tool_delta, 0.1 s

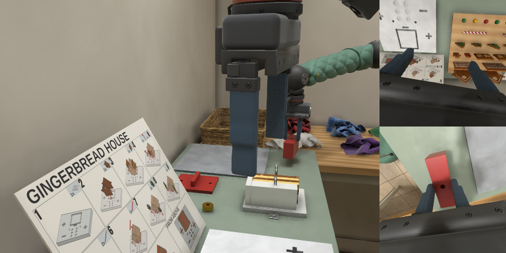R 354 357 1198, 0 100 0, -90 0 43, 34. L 71 106 340, 0 100 0, -43 0 -90, 110. Base. Camera 453, 0 25 97, 100 2 0

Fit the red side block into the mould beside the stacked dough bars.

R535500488499500480490 B500500500
